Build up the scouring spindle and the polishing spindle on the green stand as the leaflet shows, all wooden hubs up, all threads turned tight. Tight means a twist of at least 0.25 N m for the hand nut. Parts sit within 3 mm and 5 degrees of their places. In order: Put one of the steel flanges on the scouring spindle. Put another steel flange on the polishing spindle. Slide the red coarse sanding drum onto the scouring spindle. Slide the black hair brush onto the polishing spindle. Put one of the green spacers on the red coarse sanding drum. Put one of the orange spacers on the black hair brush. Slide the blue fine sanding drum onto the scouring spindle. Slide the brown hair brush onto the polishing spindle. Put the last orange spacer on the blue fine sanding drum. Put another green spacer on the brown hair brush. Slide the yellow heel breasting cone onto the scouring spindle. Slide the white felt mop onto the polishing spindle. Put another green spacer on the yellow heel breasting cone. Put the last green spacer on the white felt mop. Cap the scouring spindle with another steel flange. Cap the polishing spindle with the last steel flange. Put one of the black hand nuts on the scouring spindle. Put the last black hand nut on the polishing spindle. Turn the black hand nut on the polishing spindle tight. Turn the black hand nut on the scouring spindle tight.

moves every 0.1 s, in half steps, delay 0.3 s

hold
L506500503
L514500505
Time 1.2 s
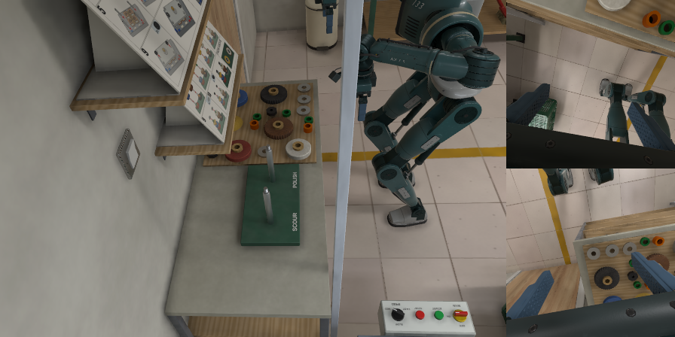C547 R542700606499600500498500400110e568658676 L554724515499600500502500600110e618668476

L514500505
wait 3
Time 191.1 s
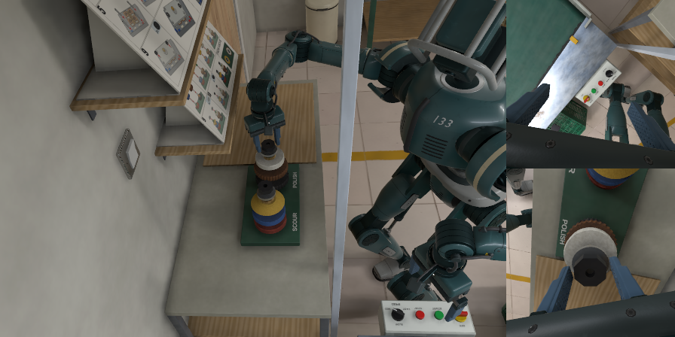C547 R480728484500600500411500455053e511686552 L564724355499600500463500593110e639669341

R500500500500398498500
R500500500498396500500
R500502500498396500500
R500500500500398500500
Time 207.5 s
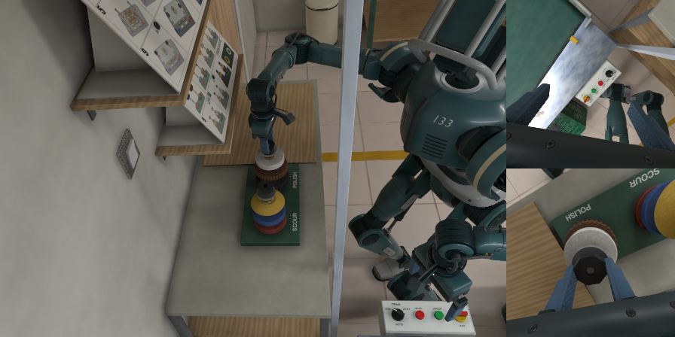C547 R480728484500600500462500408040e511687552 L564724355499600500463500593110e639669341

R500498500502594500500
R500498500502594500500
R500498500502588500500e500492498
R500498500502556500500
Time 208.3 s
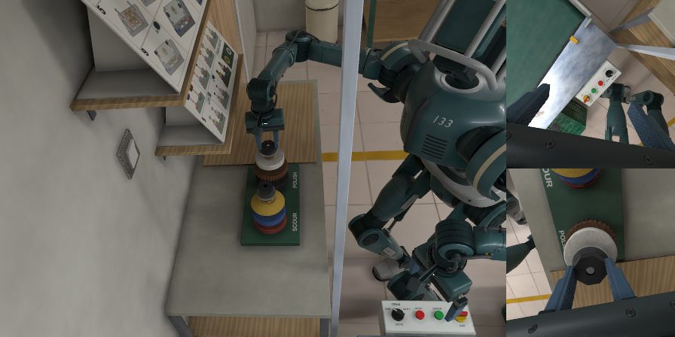C547 R480728484500600499400500501040e511686553 L564724355499600500463500593110e639669341

hold
hold
R502502500500502498500
hold
hold
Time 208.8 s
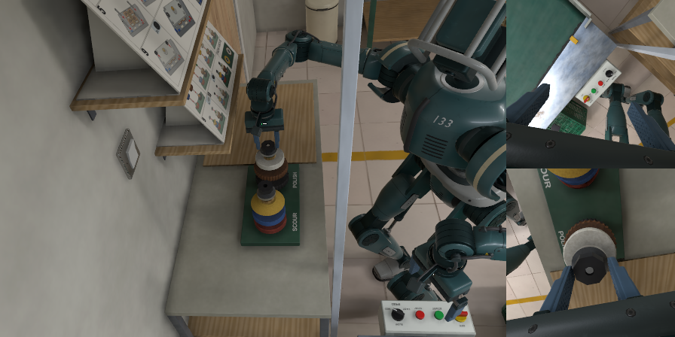C547 R480728484499600500400499503052e511685552 L564724355499600500463500593110e639669341

R500488498
R499468492
R497454470
R495448441500496500500
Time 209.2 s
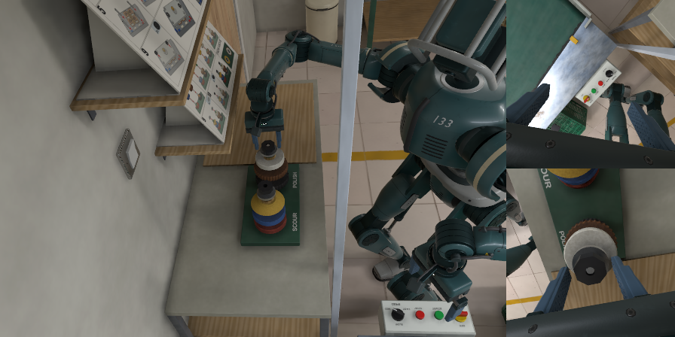C547 R480728484500600500400500503058e511685552 L564724355499600500463500593110e639669341

R495454425500488500500
R495470423500480502500
R494484435500472502500
R494494453500466500500
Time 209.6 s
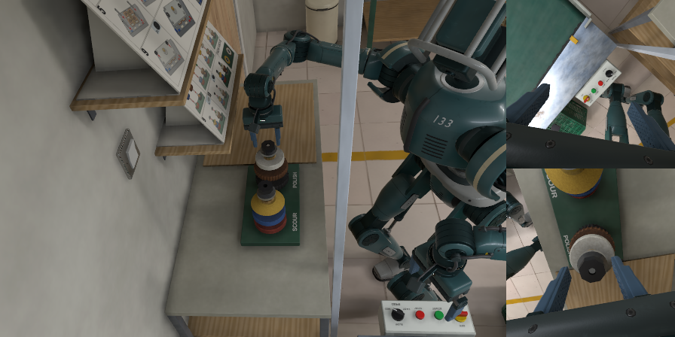C547 R480718476500600500400500501058e507680541 L564724355499600500463500593110e639669341

R497498470500464500503
R498500478500464500500
R498500482498464500504
R497502484498466500500
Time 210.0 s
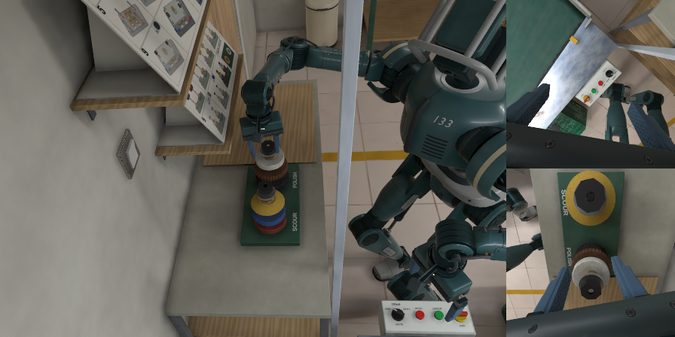C547 R479714464500600500402500482058e506679531 L564724355499600500463500593110e639669341

R498502482500466500500
R498502480500464500500
R497506472500464500500
R495510461500466500500
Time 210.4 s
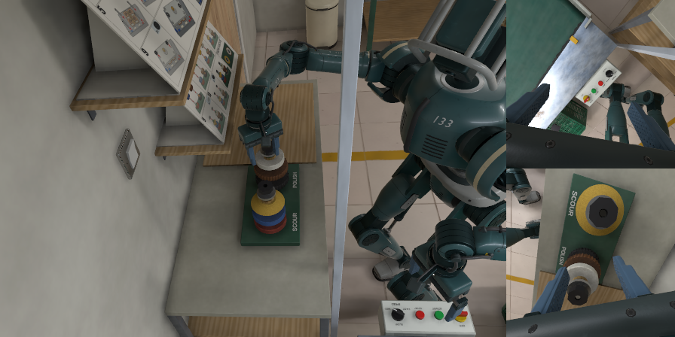C547 R478715459500600500410500457062e505679527 L564724355499600500463500593110e639669341

R494524449500468500500
R495542439500472502500
R497552446500482502500
R497550468
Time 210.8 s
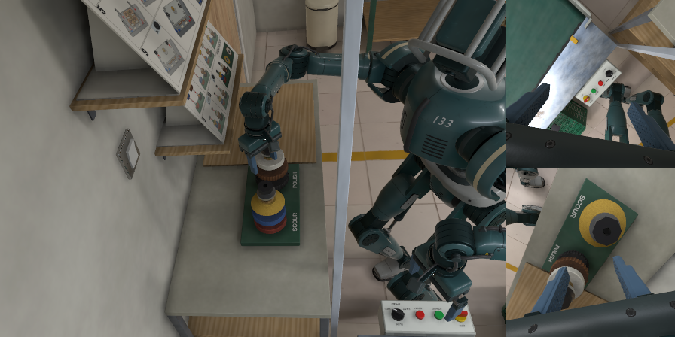C547 R478716453500600500425500434062e505679521 L564724355499600500463500593110e639669341

R497536488498474500500
R498516498498432500500e500502502
R500502500498402500500
R502498500500394500500
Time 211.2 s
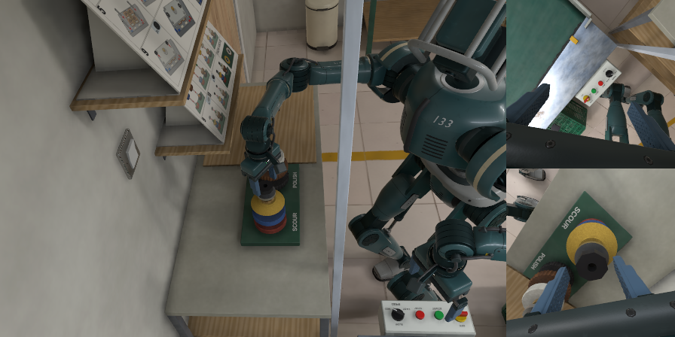C547 R477726442500600501435500424062e504684511 L564724355499600500463500593110e639669341

R500500500500392500500
R500500500500392500500
R500500500500392498500
R500500500500392498500
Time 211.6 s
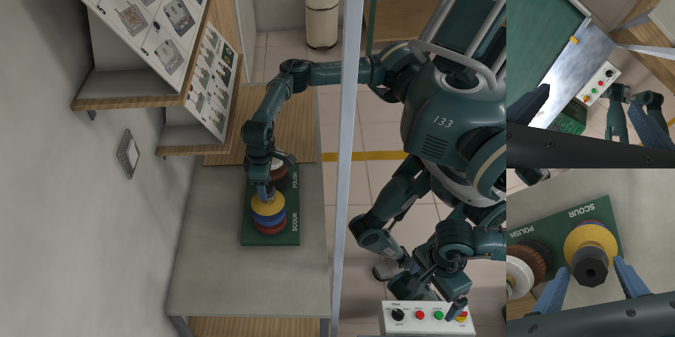C547 R477728442500600500503500400062e504685511 L564724355499600500463500593110e639669341

R500500500498418500500
R500500500500460500500
hold
R500500500500500500500
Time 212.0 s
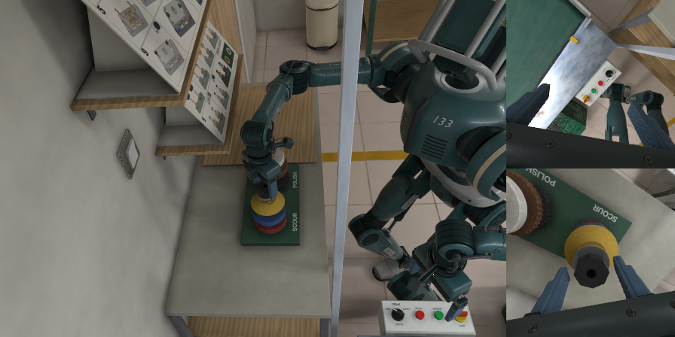C547 R477728442500600500568500427062e504685511 L564724355499600500463500593110e639669341

hold
hold
R500500500500500500491
R502500500500500500460
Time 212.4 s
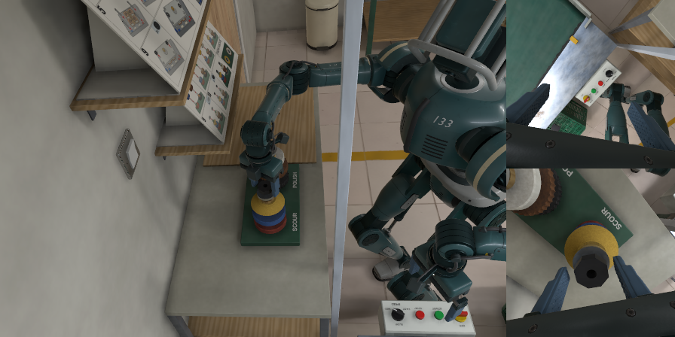C547 R477728442500600500580500440062e504685511 L564724355499600500463500593110e639669341

R502500500500500500460
R500500500500508500460
R500500500500544500460
R498500500500584500490
